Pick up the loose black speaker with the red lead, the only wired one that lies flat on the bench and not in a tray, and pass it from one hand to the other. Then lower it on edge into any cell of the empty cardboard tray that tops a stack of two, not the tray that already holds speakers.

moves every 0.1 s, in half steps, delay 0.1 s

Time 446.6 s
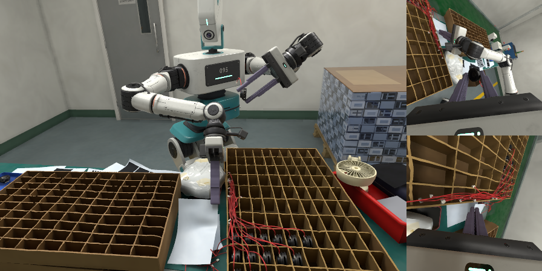C523 R501619399493575434492434425002e437560473 L528561463417554487444419519035e583554541

R503522524512500500500
R503522524512500500500
R503522524510500498500
R503522522510500498500
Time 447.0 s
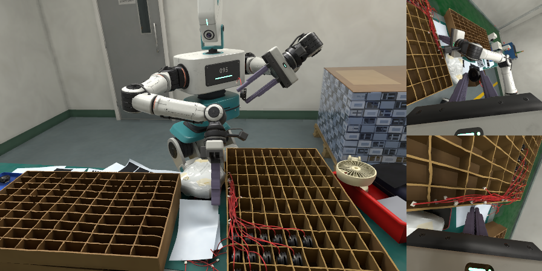C523 R501624404494580441492440420002e437560473 L528561463417554487444419519035e583554541

R502518518510500500500
R500512512
R502508508504500499500
hold
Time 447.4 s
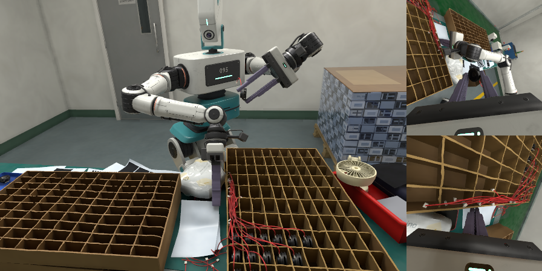C523 R502627407494583445492444417002e437561473 L528561463417554487444419519035e583554541

hold
hold
R500500500498500500514
hold
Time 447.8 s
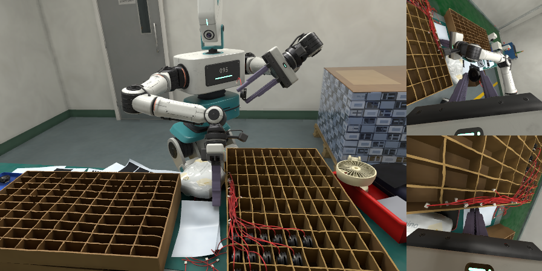C523 R502627407494583445491444417002e437561473 L528561463417554487444419519035e583554541

hold
hold
hold
hold
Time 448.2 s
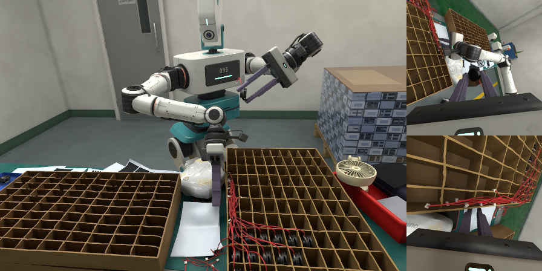C523 R502627407494583444492444417016e437561473 L528561463417554487444419519035e583554541

hold
hold
R498498500
R498496502
R499492506
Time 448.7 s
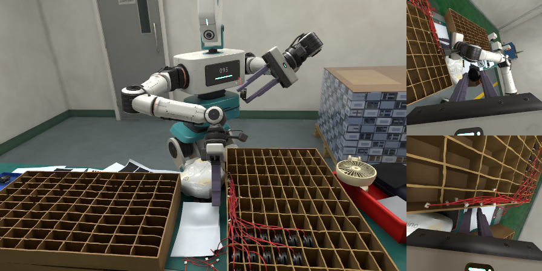C523 R502627407494583444492444417016e437561473 L528561463417554487444419519035e583554541

R498486509
R490480510
R482474512
R473468510
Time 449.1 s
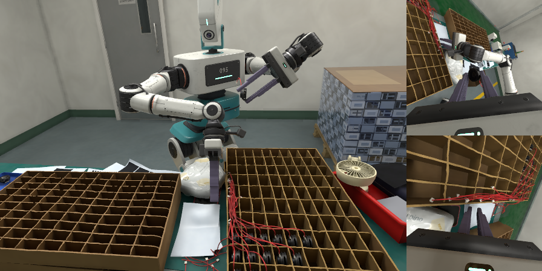C523 R500622410494583444491444418016e434560474 L528561463417554487444419519035e583554541

R463466508
R457464509502500500508
R451456512502498498500
R450448516501498494521
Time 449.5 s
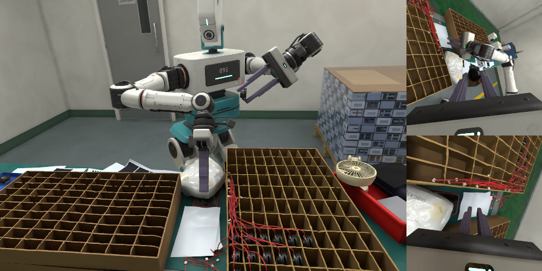C523 R490614412496583445492445417016e424557478 L529561463417554487444419519035e583554541

R450440525502498489500
R454436534502496489535
R460432541501496487500
R469430549503494485507
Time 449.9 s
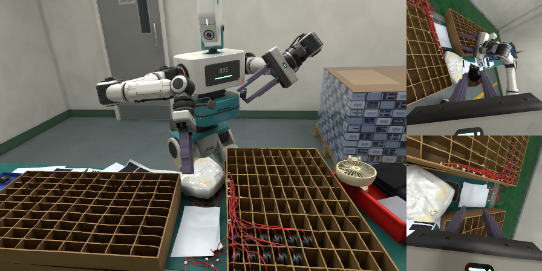C523 R481600419505583445489446417052e410556487 L528561463417554487444419519035e583554541

R479432557503494485500
R493436565503494485500
R505438571503494485500
R512440575503494483500
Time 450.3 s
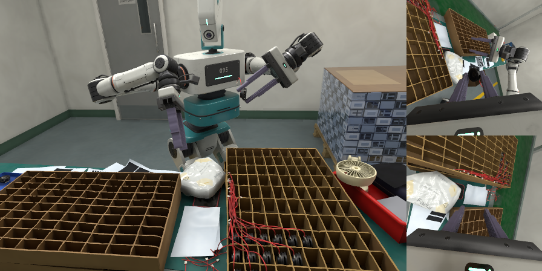C523 R478586433517583447487448415059e402556495 L528561463417554487444419519035e583554541

R516442578503494483500
R522446577503494485500
R531450569503496485500
R542458563503496487500
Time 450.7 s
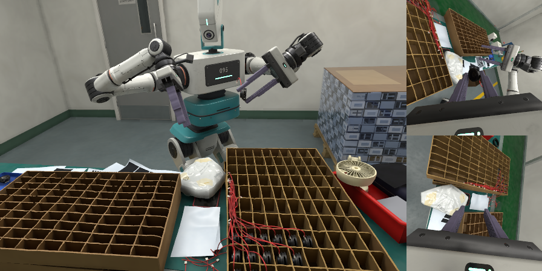C523 R483574449529580448484451415059e399556498 L528561463417554487444419519035e583554541

R553466556502496489500
R561472549502496491500e527470474
R564474544502496491500
R559478537501496494500
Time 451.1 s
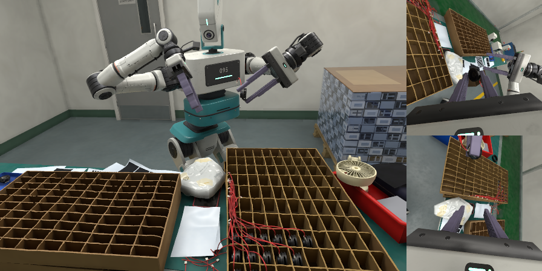C523 R495567460536579450483453414059e405550492 L528561463417554487444419519035e583554541

R551484530501498494500
R537488523501498494500
R524492515
R514496507
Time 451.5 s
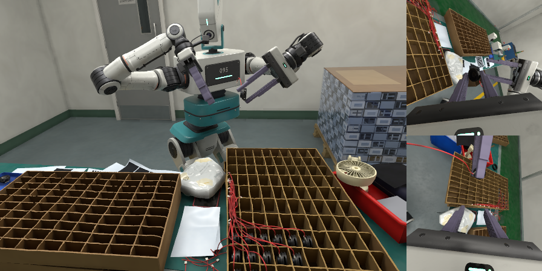C523 R504564465539577450482453413059e411545488 L528561463417554487444419519035e583554541

hold
hold
hold
R504496501502500500500
R511488502502500502500
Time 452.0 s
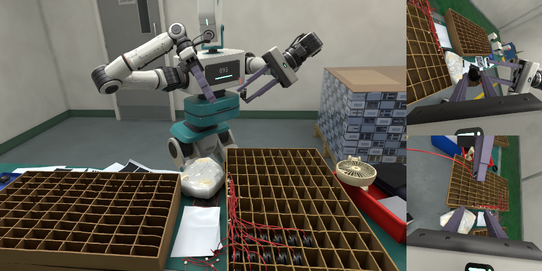C523 R504564466539578451483454413059e412545487 L528561463417554487444419519035e583554541

R519478504503502504500
R527470504505502505500
R534464505507502505500
R538460506507502505500
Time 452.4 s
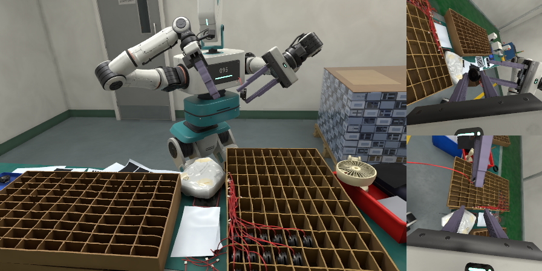C523 R509558466537580453483456412059e421538483 L528561463417554487444419519035e583554541

R540456508508504507500
R542456507508504507500e562450493
R542462506507502505500
R540466504505502503500
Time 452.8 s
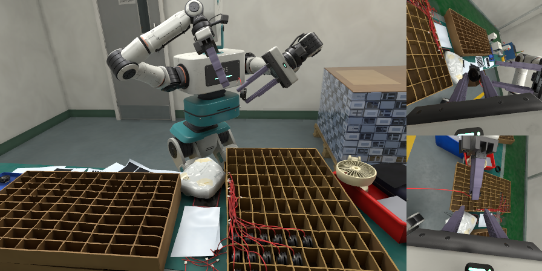C523 R518549468532585457483461410059e435528481 L529561463417554487444419519035e583554541

R539478500505502503500e542468504
R536490499e530470508
R532500495e522480506
R527506494500500500500
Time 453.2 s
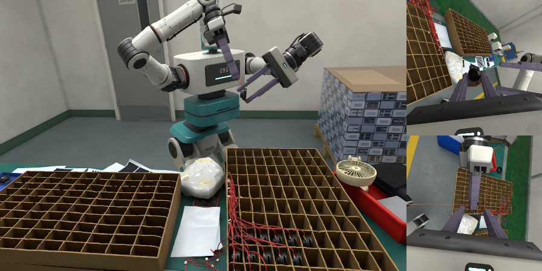C523 R526545468530587460483464409059e442522482 L529561463417554487444419519035e583554541

R520506496
R514504497
R506502499
hold
